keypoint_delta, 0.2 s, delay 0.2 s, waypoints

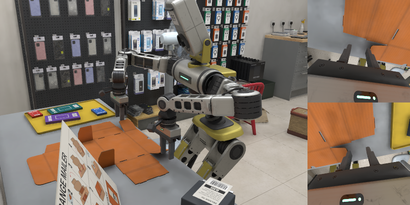R -169 557 1321, -1 100 2, -53 -2 85, 44. L 57 557 958, 2 100 -2, -52 3 85, 43. Base. Camera 602, 0 34 94, 100 -1 0

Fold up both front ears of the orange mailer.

R492519511505500494501502502 L507520488497499505501500497 B500500500
